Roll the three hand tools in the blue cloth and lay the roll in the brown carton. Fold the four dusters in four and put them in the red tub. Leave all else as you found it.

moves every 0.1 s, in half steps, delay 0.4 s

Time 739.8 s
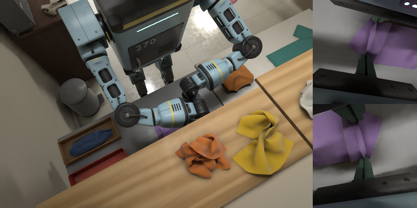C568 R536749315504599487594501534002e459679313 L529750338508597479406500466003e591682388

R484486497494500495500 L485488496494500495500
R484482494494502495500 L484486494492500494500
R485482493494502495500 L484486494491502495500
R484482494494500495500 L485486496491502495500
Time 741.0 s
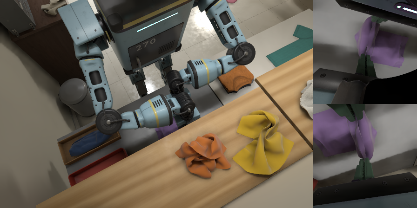C568 R527737311516595473594493533002e444675306 L519740335519591463406506466003e582682380

R482488493494500495500e478488492 L482490493493500496500
R481492495494500495500 L482492493495500496500
R482494493497498495500 L484496494497502497500
R481500492501498496500 L482500493
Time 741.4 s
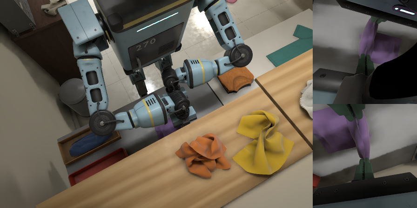C568 R523733310520593469594491534002e438673304 L516737334522588458406507467003e578681376

R482502493504500495500 L482502493503500500500
R480502493505500497500 L482502493506500500500
R478502492507498498500 L481504495506500500500
R478504492507498498500 L481506492504500501500
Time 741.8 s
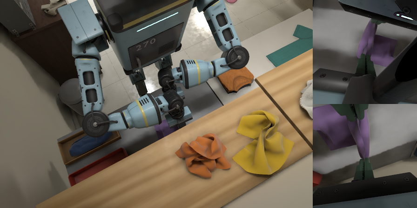C568 R518731308525591466593488535002e433672302 L512735332523586454406508467003e574681374

R478506492505498497500 L481506492504500501500
R478506492505498497500 L482504493504500501500
R478506492505500497500 L482506493504500501500
R478508492505500497500 L481506492504500501500
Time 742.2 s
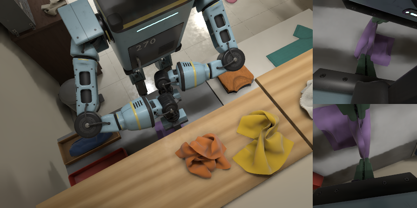C568 R514732306527592470592484535002e426671302 L507736331524587457406509467003e570681372

R478508492505498497500 L482508493506500500500
R481508492507498498500 L482508493506500500500e479496490
R481508492507498498500 L484508494504500501500
R481508492507498498500 L484508494504500501500
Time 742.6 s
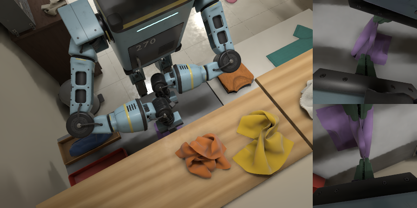C568 R509733305529592474592481535002e419671302 L503737329523589460406510468003e566682371

R482510493507498498500 L484510494506500502500
R482512493508500499500 L484510494506498502500
R482514493510500498500 L485510496507498501500
R482516493510498498500 L487512494507500501500
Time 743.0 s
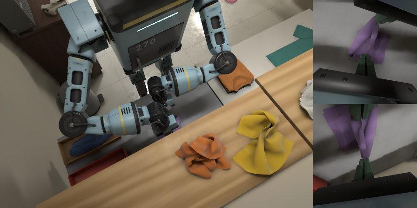C568 R505735303531593478591478535002e413670303 L500739327523590463406511468003e561682369

R482518493508498499500 L487514494506500502500
R485518493508498499500 L485514496506500502500
R487518494507498498500 L488514495507500501500
R485518496507498498500 L488514495
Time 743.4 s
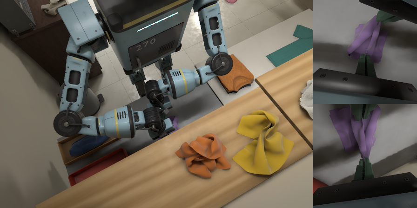C568 R501738301533593485590474534002e408670304 L496741326522592468406511468003e557683369

R485520496510498498500 L487516497506500502500
R487520494510500498500 L490516497506500502500
R487518494508500499500 L490514497507498501500
R488518495510500498500 L488514498507498501500
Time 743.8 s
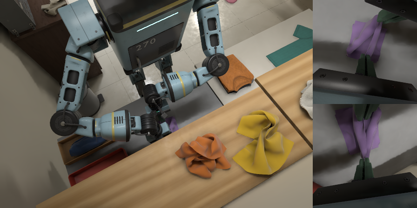C568 R497742300534594491590471534002e404670305 L493744325521594473406512468003e554684368

R490520497511498499500 L491516498509500502500
R490520497511498499500 L491516498509500502500
R491520498511500499500 L493516496509500502500
R491522495511500499500 L494516498509500502500
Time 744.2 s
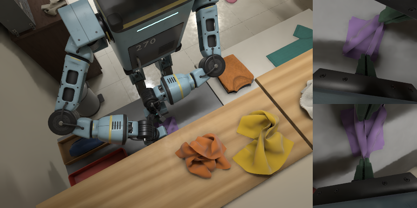C568 R494746299535594498589468532002e402671306 L491748324520595477406512468003e550685368

R493522496511500499500 L494518500509500502500
R494520498510500498500 L493516499507498501500
R497512497 L496510499
L500504500502500501500
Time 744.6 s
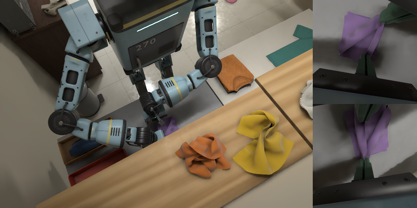C568 R492751298536593507588464530002e401672306 L489751323519597484406513469003e546686369

hold
R500500500502500501500
hold
hold
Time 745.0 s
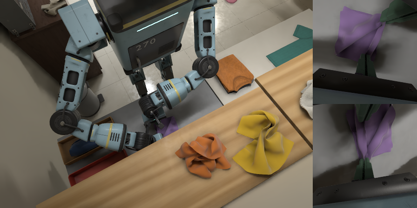C568 R491754298537592512588461528002e401673307 L488754323518598488406513469003e543687369

R498504499503498497500 L500502500503500500500
R500508497504498493500 L500506497504500498500
R500510497504500493500 L500508497
R498508499505500494500 L500508497503500500500
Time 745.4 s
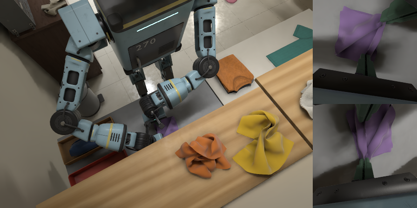C568 R491754298536592513588462527002e402673307 L488754323517598488406513469003e544687369

R498508499506500492500 L500508497504500501500
R500508500505500491500 L500506497
hold
hold
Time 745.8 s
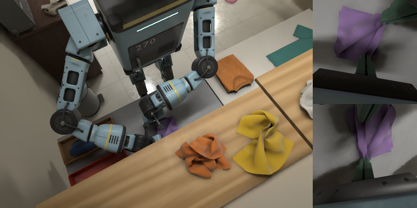C568 R491756298540590516586457527002e401674308 L488756323518598490406514469003e542687369

R500500500 L500500500
hold
R500500500500500500520
R500498500
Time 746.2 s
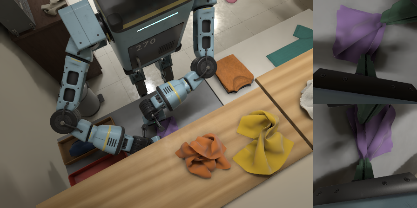C568 R491757298544588518584453526002e400676309 L488756322517598492406514469003e541688369

R500494500
R500492500
R500494500502500501500
hold
hold
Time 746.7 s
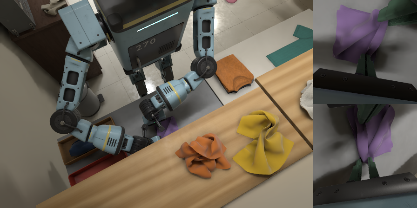C568 R491757297544588518584453526022e400676309 L488757322517598492406514469003e541688369

hold
R485490493499500502500 L500500500501500498524
R469480487496500505500
R465476486498506506500
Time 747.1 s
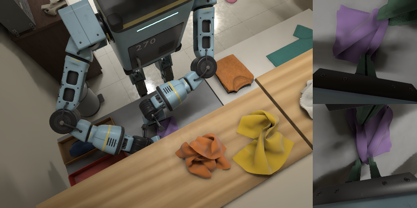C568 R491755298543588519584453526022e400675309 L488757322517598492406514469003e541688369

R468478489499510507500e477474499
R471480491501516508500e478476498
R470478493502522510500 Le504496495
R469480497504524508500
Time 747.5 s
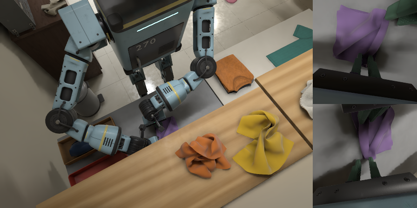C568 R487753296542589517586455526022e397673309 L488756322518598492406515469024e541688369

R470476496504524508500
R469482500502524510500
R470480501502522510500
R469480503502522510500
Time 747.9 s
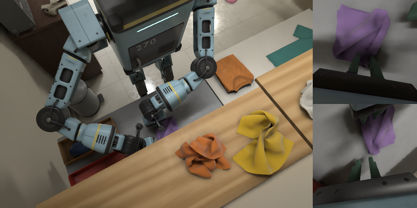C568 R481749294538592513591460515022e392668309 L488757322518598492406515469027e541687368

R469480506502524510500
R471480510502524510500
R474482509502522510500
R484490507
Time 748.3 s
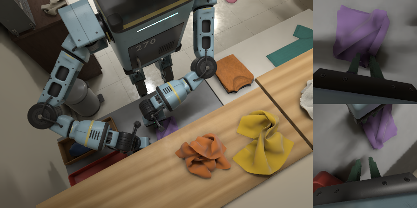C568 R473743294533594508594467496022e386665310 L488757322518598492406515469027e541687368

R495498503502504501500
R500500500
hold
L498500499500500503500
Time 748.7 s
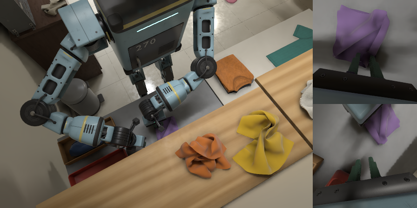C568 R467739296527596504594474479022e381662312 L488757322518598492406515469027e541687368

L485502496499500510500
L474502491501502517500
L468500489500502521500
L466498487499502520500
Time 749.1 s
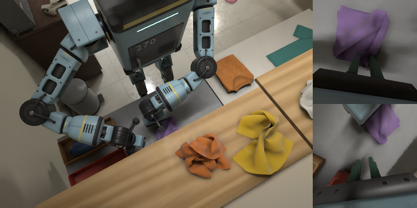C568 R467739296527596504594474478022e381661313 L488757322518598492406515469027e541687368

L472494492499502517500
L481488497498502514500
L493476502499500510500
L499466507502500507500
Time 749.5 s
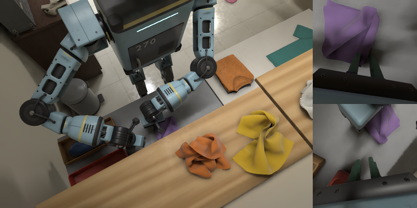C568 R467739296527596504594474478022e381661313 L482757320505600492405502470027e541688369

L502466507
L506470505504500501500
L510474506e514486493
L516478509504500498500
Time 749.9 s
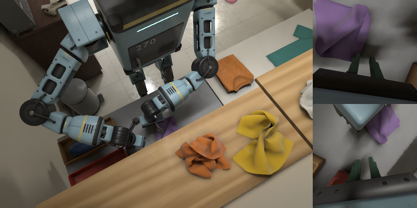C568 R467739296527596504594474478022e381661312 L479753320496600492404493471027e543689369

L522482511505500497500
L524484515505500497500
L528484516504500495500
L534488515505498494500
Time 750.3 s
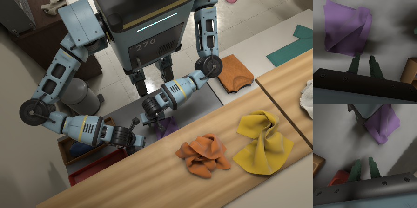C568 R467739296527596504594474478022e381661313 L480747321494600494404493471027e547686369

L537492518505500497500
L539496519505500497500
L524498512
hold
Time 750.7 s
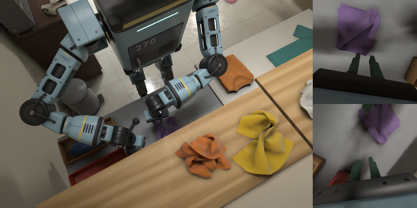C568 R467739296527596504594474478022e381661313 L486743324497600497404496471027e552685369

L500500500
hold
L503500500500502500506
L514496502499512502500
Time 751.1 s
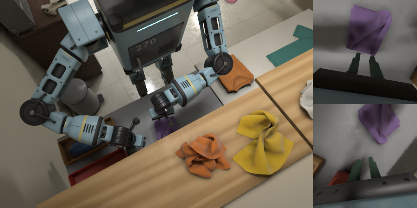C568 R467739296527596504594474478022e381661313 L493742328500600500404500471027e557685370

L526494503497524503500
L531494503497528503500
L533494501497530503500
L530494502496530505500e539484507
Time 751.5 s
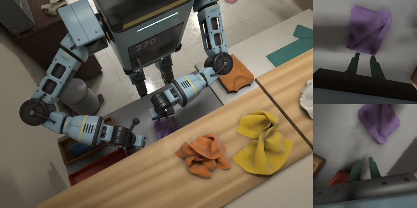C568 R467739296527596504594474478022e381661313 L493741328500600500404500472033e558685370

L527496502496530505500
L524496499497528503500
L523498498497528503500
L521498497496530505500
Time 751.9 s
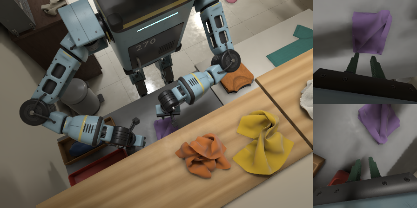C568 R467739296527596504594474478022e381661313 L499740328497600498400497491033e565684372

L519498495496530502500
L518500494494528500500
L516502493492528501500
L516502493492528501500
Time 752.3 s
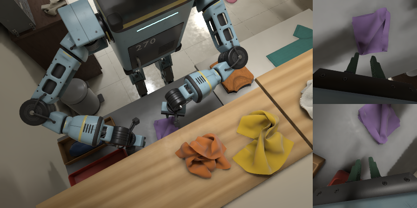C568 R467739296527596504594474478022e381661313 L506739328493600496402494516033e572681373

L515502492493528499500
L515502492493528499500
L515502492492528501500
L513502490492528501500
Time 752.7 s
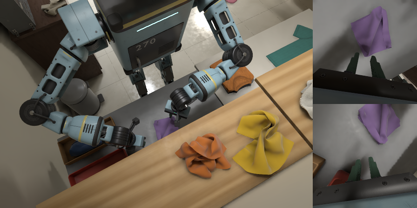C568 R467739296527596504594474478022e381661313 L510739326491599493408495538033e577679375

L513504490492528501500
L512506489492528501500
L509506489491528498500
L509506489491528498500
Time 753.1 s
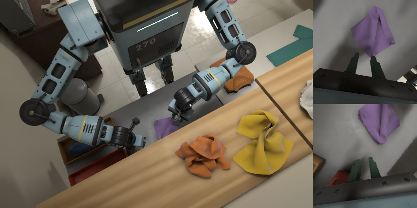C568 R467739296527596504594474478022e381661313 L513740325489599489418498558033e580678376

L507506488492526501500e510490501
L505504494494516500500
L501502498
hold
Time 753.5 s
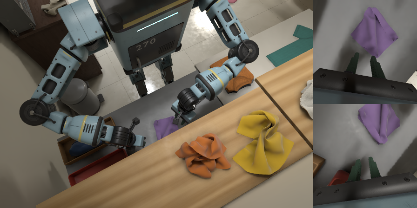C568 R467739296527596504594474478022e381661313 L515741322487598485433503574033e583677377

hold
L485502503496506507494
L471506507493514512500
L467508509491518514500
L465510507490518515500
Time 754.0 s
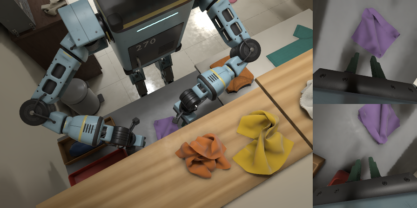C568 R467739296527596504594474478022e381661313 L516742321485597483440505580033e584675377

L468512507490516515497
L469512506490516515500
L469514506490518515500
L472514505488516514500
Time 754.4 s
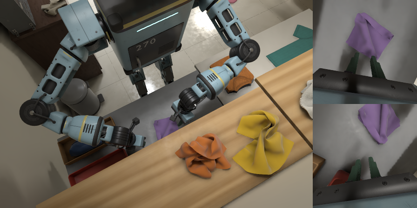C568 R467739296527596504594474478022e381661313 L511743322477595480447505585027e584678379

L473516504493512512500
L473518504494508510500
L473522504495506509500
L476524504495506509500
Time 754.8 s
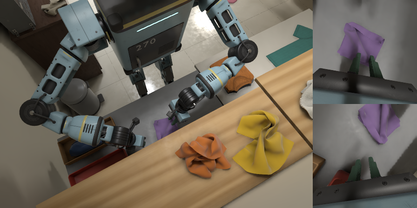C568 R467739296527596504594474478022e381661313 L505745323465591477457506590024e584682382

L479524500494506508500
L480526499494506508500
L481526497
L483524496
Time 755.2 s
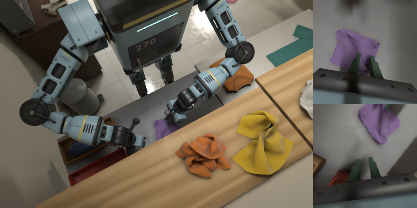C568 R467739296527596504594474478022e381661313 L499749324455586475464508593024e583686384

L490514497
hold
hold
hold
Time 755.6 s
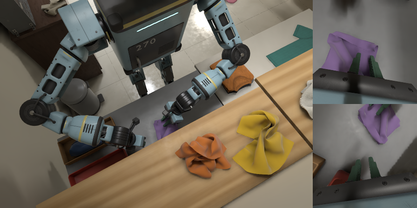C568 R467739296527596504594474478022e381661313 L494755324449582474468510594024e579690385

L494500498
L488500495
L485500496
L485500496
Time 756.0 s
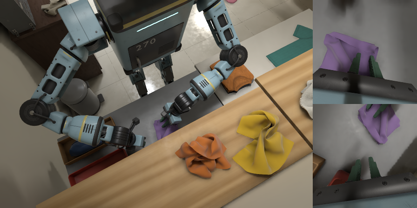C568 R467739296527596504594474478022e381661313 L492757324449582474467510594024e578691385

L485500496
L487500494
L487502494
L485500496
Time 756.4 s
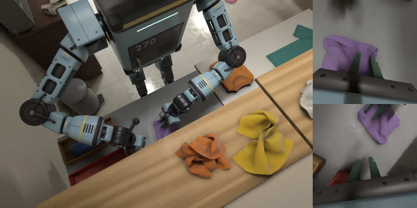C568 R467739296527596504594474478022e381661313 L490757323449582474467510594024e576691384

L485500496
L487500494
L493500496
hold
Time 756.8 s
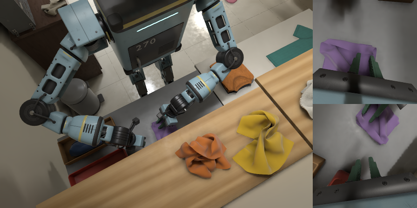C568 R467739296527596504594474478022e381661313 L487758322449582474467510594024e573692382

hold
L493500499
L487502497
L484502494e488496490
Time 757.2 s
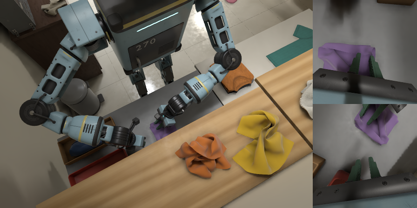C568 R467739296527596504594474478022e381661313 L484757321449582474467510594024e571692381

L485500496
L485500496
L485502496
L485502496
L485502496
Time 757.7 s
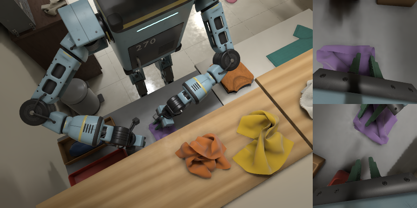C568 R467739296527596504594474478022e381661313 L482758320449582474467510594024e569692380

L484502494
L485502496
L491502498
hold
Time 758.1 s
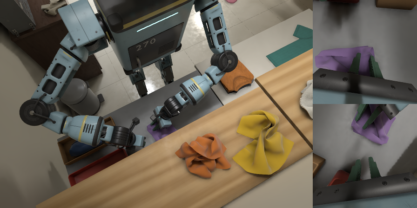C568 R467739296527596504594474478022e381661313 L479758319449582474467510594024e566692379

hold
L503480500
L506460500
L510456498
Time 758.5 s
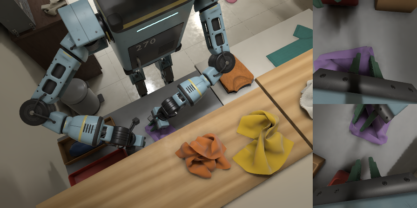C568 R467739296527596504594474478022e381661313 L476758319449582474468510594024e564692378

L513462500501500498500
L519470503504500495500
L523474504504502493500
L532478506505502491500
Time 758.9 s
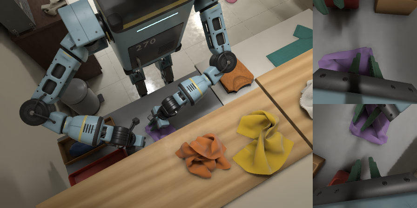C568 R467739296527596504594474478022e381661313 L477755319449582474467510594024e566691377

L539480507505500491500
L545484509506500490500
L549486513506500490500e533474501
L555490515505500491500e537474505
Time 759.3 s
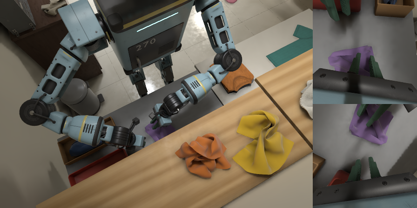C568 R467739296527596504594474478022e381661313 L481746319452584476468509594024e570687376

L557496514505500491500
L535498508
hold
L500500500
